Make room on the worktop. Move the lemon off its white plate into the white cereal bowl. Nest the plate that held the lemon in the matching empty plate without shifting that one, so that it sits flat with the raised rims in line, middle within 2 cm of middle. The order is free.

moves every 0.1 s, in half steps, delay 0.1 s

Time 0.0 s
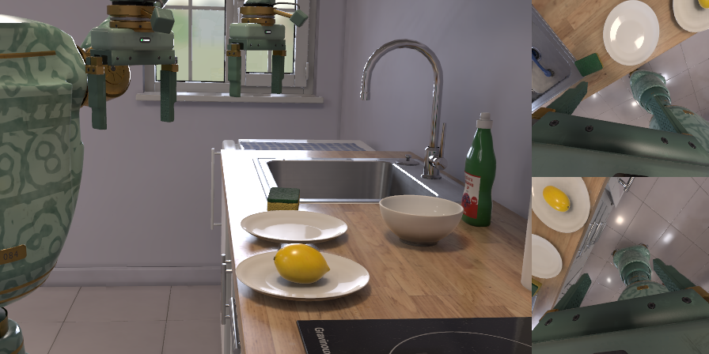C513 R456535482500600500435500424110e397483440 L498530567500600500436500423110e448469620

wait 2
L505500504498496499500
L512502507494492498500e504518517
L521504509490488497500e508532528
R499498502 L528508513485482496500e513542534
L535512514482478493500e516554540
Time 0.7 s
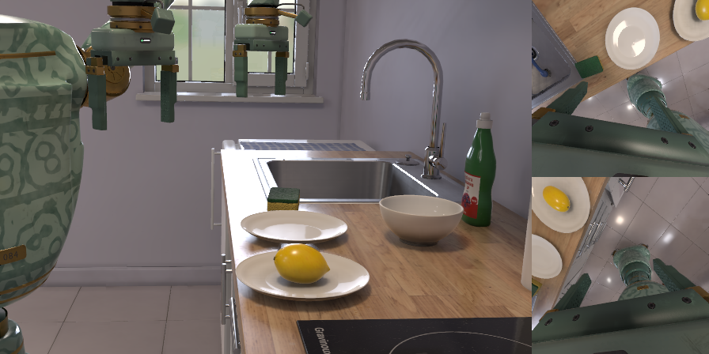C513 R456535482500600500435500424110e397483440 L502531569503600493443496418110e450475624

L542518512480474493500e522568542
L550526508477470496500e530580538
L558532499476468498500e537590534
L560538488473468498500e545600524
L561540470473468498500e551602511
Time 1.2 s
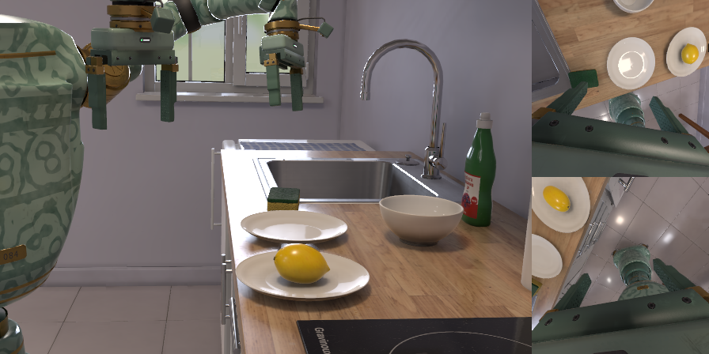C513 R456535482500600500435500424110e397483440 L516539570510596473467478408110e458497634

L562542450473470501500e563608493
L565540429475470502500e573606472
L564536405476474504500e577596452
L555528384478476505500e580584432
L541518367482480506500e580568413
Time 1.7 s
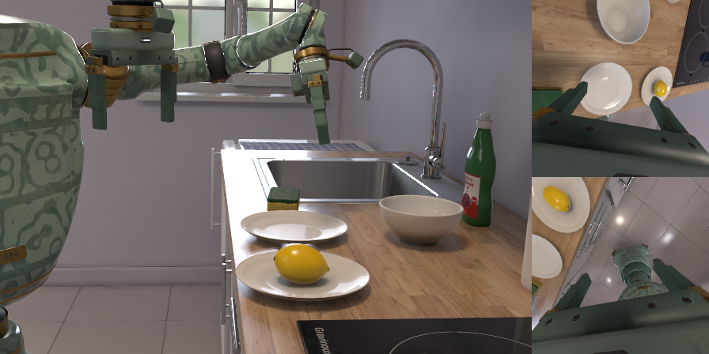C513 R456535482500600500435500424110e397482440 L532549550515588456492457410110e478523625

L524510356488486508500e575542401
L505508348495492512500e571522387
L487508351506496515500e564504374
L468506364516498516500e552484372
L457500380524500512500e537466377
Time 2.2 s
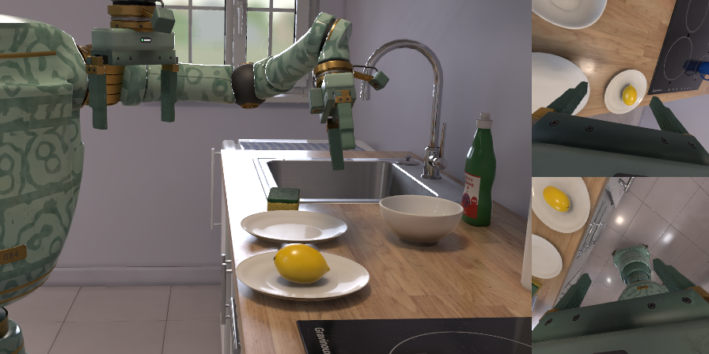C513 R456535482500600500435500424110e397483440 L533553512507590458504457410110e495528594

L456494400530502507500e525452380
L460486420534500500500e512442385
L466478438534498494500e501440399
L473472451530496489500e492438413
L480468465527494486500e485440430
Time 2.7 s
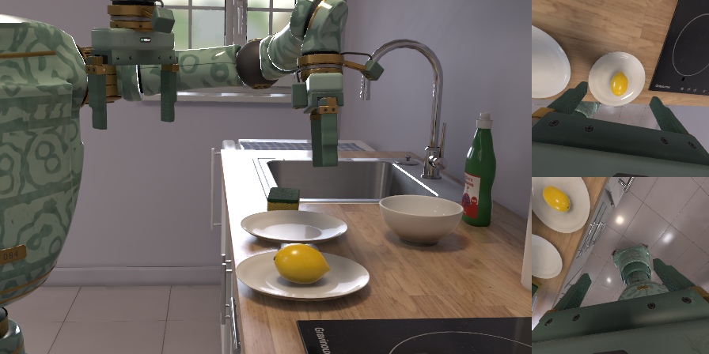C513 R456535482500600500435500424110e397483440 L523549491508599486505485401110e498513565

L488466474523494485500e483448439
L491468482517494486500e484460453
L495476488513496487500e487470466
L496482492508498491500e491480480
L498490496504498495500e493490489
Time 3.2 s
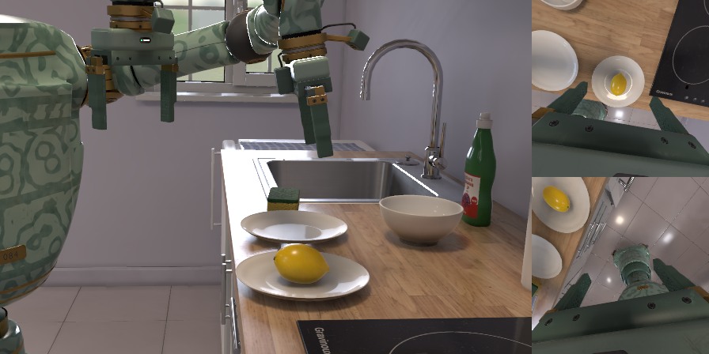C513 R456535482500600500435500424110e397483440 L521542486519598501509500400110e494503554

Le497494497
L499498502
hold
hold
hold
hold
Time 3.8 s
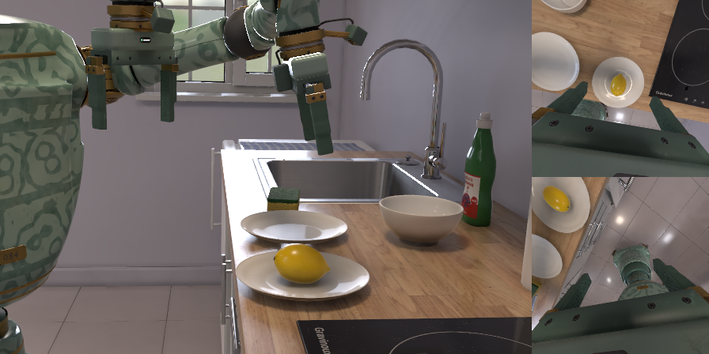C513 R456535482500600500435500424110e397483440 L521541486520598502510500400110e494502553

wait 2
L493516499500500500480
L486536498
L480562496
L474580494499502502500
L470588493
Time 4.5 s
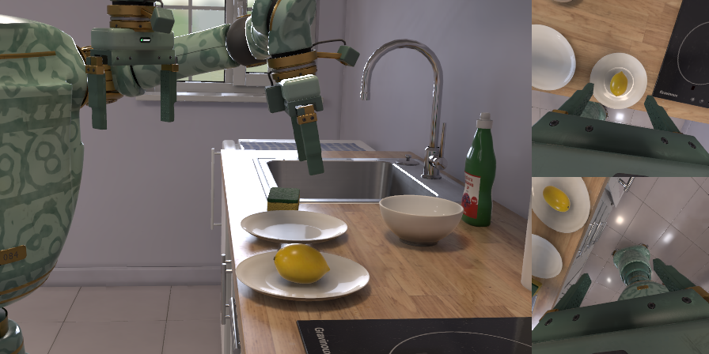C513 R456535482500600500435500424110e397483440 L517556485520598502509500400090e495508555

L470584493
L475566495
L484544497
L491520498
hold
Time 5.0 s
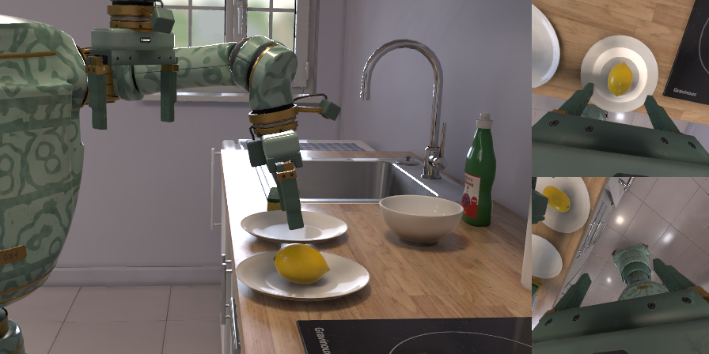C513 R456535482500600500435500424110e397483440 L513569484520598502509500400090e497515555

L499498502
hold
L500500500500500500492
L502512501
L504526501
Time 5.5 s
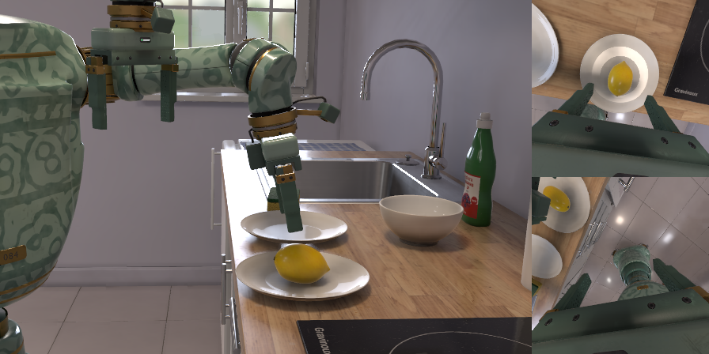C513 R456535482500600500435500424110e397483440 L513570484520598502509500400082e497516555

L507542501
L509554502
L510558503
L509556502
L507544501
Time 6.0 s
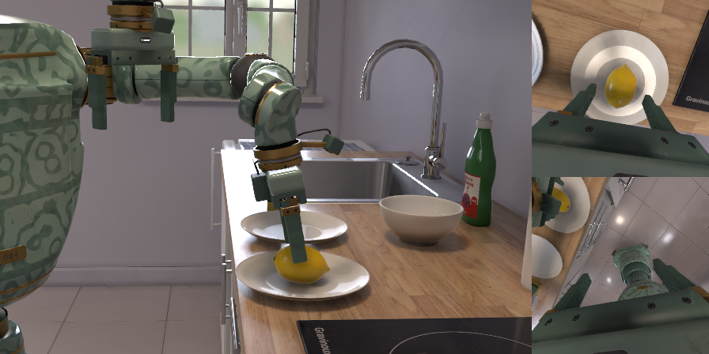C513 R456535482500600500435500424110e397483440 L515583484519598502509500400082e497524555

L504532501
L502516501
hold
L500498500
hold
L500498500500500500470
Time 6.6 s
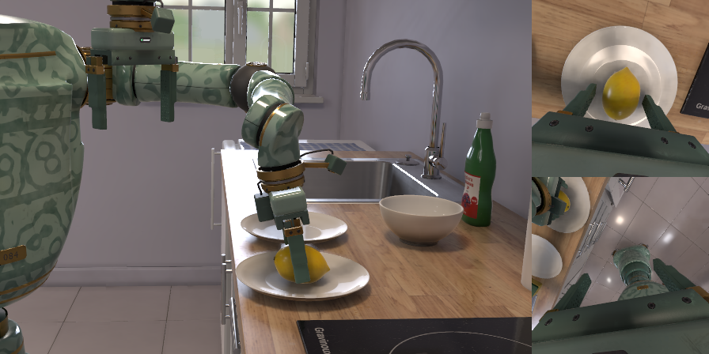C513 R456535482500600500435500424110e397483440 L516588484520598502509500400082e497526554

hold
hold
hold
L499494502
L503480505500502500500
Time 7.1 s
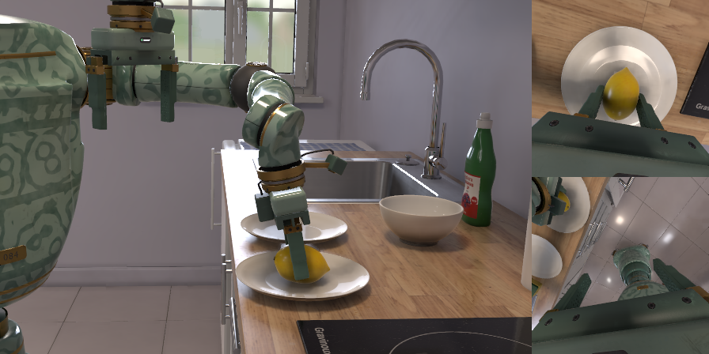C513 R456535482500600500435500424110e397483440 L516588484520598502509500400055e497526554

L509462511
L519438521500506500500
L529422534500508500500
L546422551500510500500
L558436564500512500500
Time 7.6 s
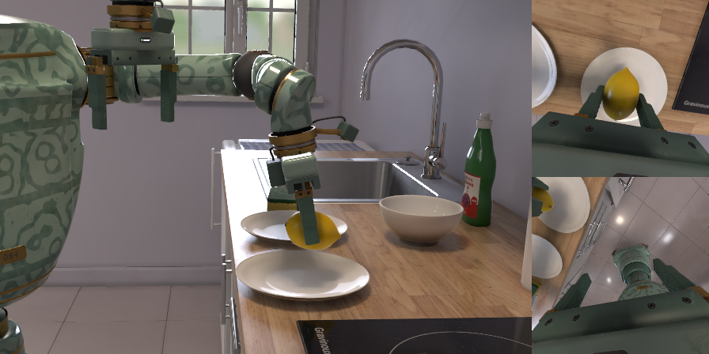C513 R456535482500600500435500424110e397483440 L523572491519598501503500400055e498519562

L569458573500512500500
L572480579500510500500
L575492581501510498500
L575496581501510498500
L575498581500510500500
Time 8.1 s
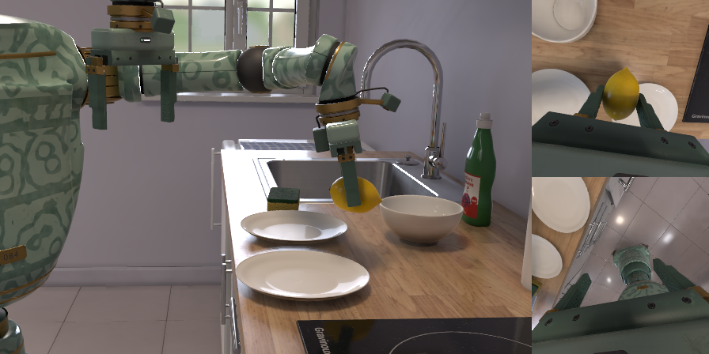C513 R456535482500600500435500424110e397483440 L542567512519598498493500400055e498520577

L575498581500510500500
L575498581501510498500
L574498580501510498500
L571498577501510498500
L566498571501508498500
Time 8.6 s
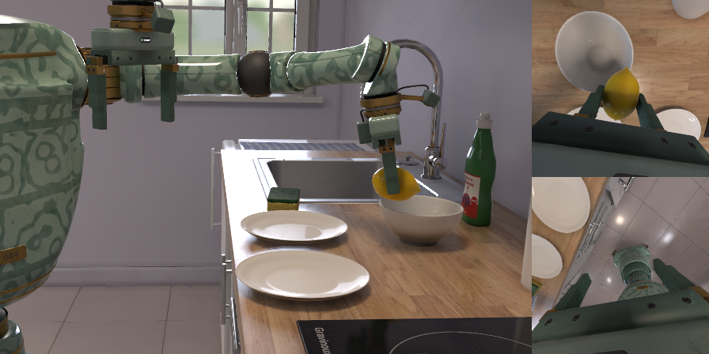C513 R456535482500600500435500424110e397483440 L562567534519598496484499401055e498522583

L552498554501506498500
L534496534501504498500
L516496516
hold
hold
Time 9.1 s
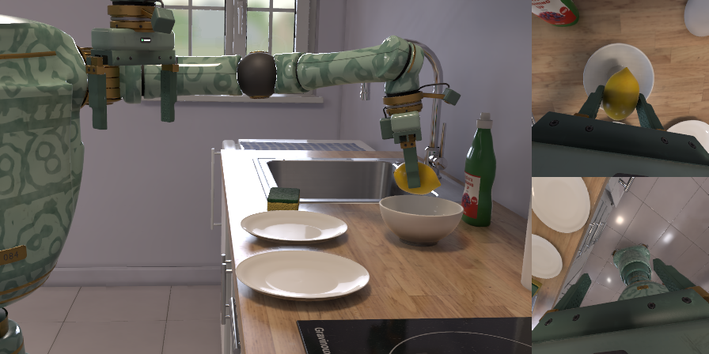C513 R456535482500600500435500424110e397483440 L570567542519598496480500402055e498522581

hold
L502514501
L504530501
L507546501
L507554501498502499500
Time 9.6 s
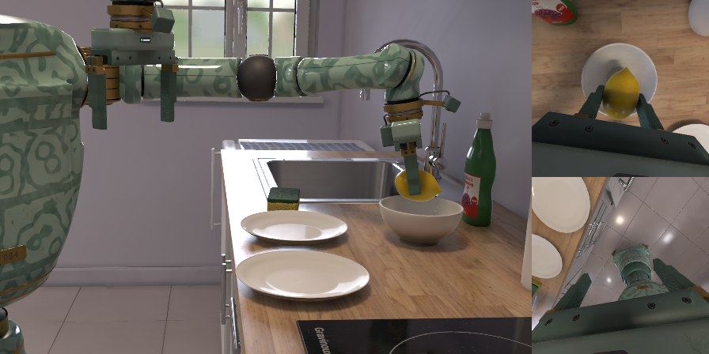C513 R456535482500600500435500424110e397483440 L571573542519598496481500402055e498525581

L507558501
L509556502
L507546501
L504534501500500500514
L503518500
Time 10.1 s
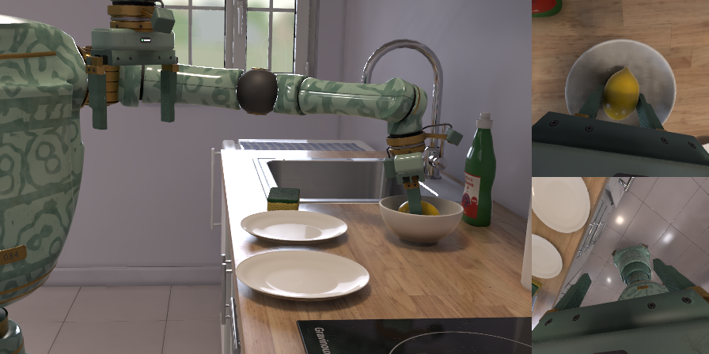C513 R456535482500600500435500424110e397483440 L573586543519598496480500402069e498531578

hold
hold
hold
L499498502
hold
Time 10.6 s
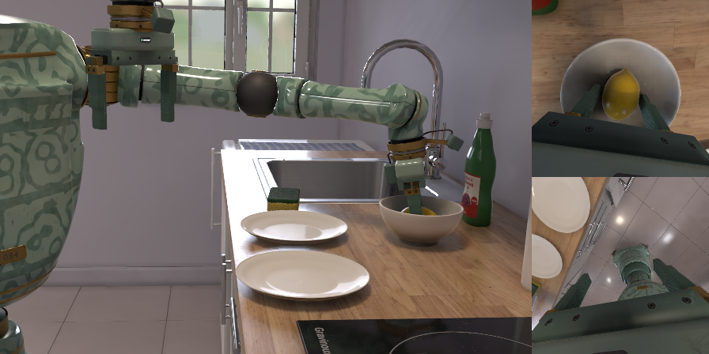C513 R456535482500600500435500424110e397483440 L573587543519598496480500402069e498531578

hold
hold
R507508495504500495460 L497480500
R519518490509500492460 L496456502
R534530481516500487460 L492426504
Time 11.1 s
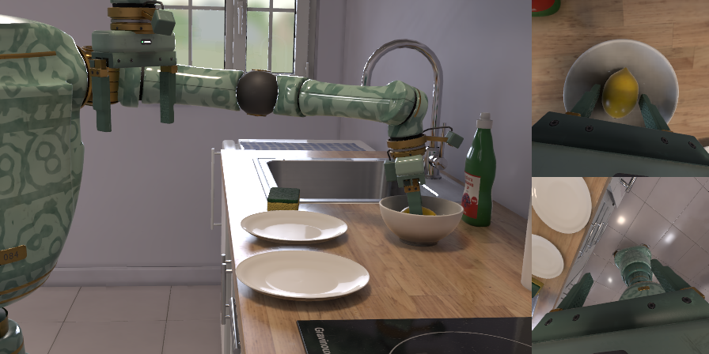C513 R458537481503600503435504424071e397485438 L573583543519598496480500402069e498529579

R545538475521500481460 L488408511
R553544471524502478460 L486404535
R557548469528502476484 L486410561500500500540
R558550471528500476500 L485426587502498501540
R560550469528500476500 L483442598502500501533
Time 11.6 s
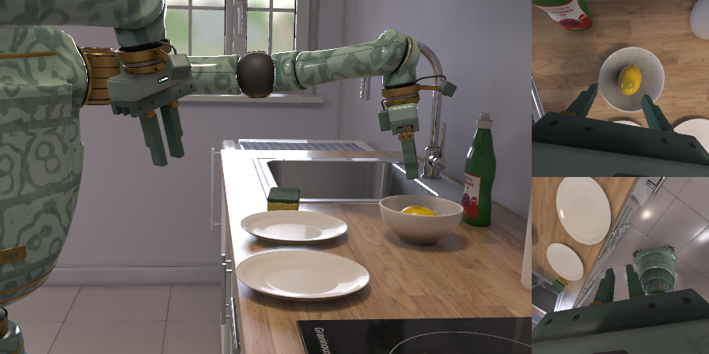C513 R472549473521595525438532428022e397502426 L570560554519598496480500402108e496521590

R560550469526502475500 L485452599e479480566
R558546468527502473500 L487456593
R558546468529500475500 L488466573
R558550468528500476500 L492478548
R554560472525502476500 L496490523
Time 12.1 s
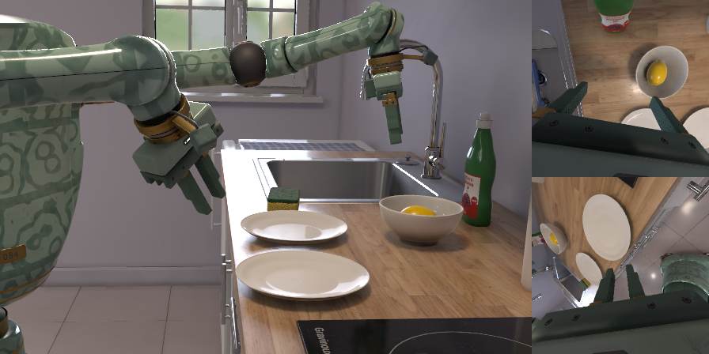C513 R487562465540579546448561440022e396523421 L566550575519598496479500402110e492518603

R548566480525502476500 L498496509
R537572490522500480500 L499498502500498500500
R527570499516500484500
R517556504512502489500
R508538506
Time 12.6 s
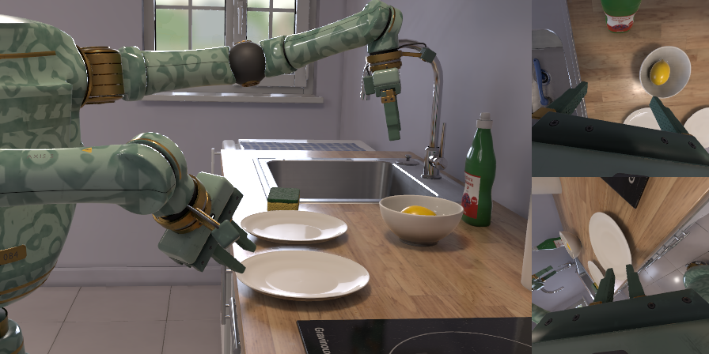C513 R496580462551563558458578453022e396543425 L566550576519598496480500402110e492518603

R500520503503500497500 L499498502
R499504502
R500498500
hold
R500500500
R502508501
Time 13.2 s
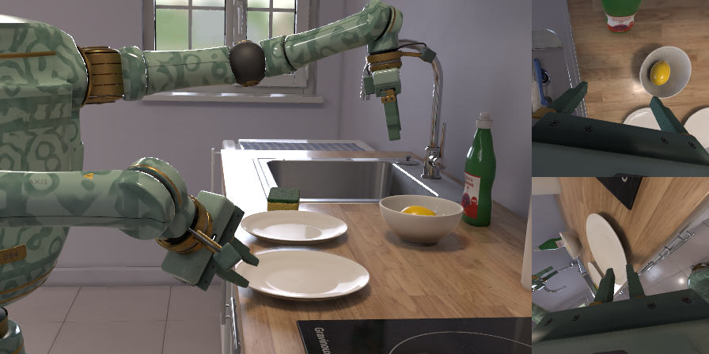C513 R497582463552562559459579454022e396545425 L566550576519598496480500402110e492518603

R503520503
R506528502
R506530502
R504526501
R504522501
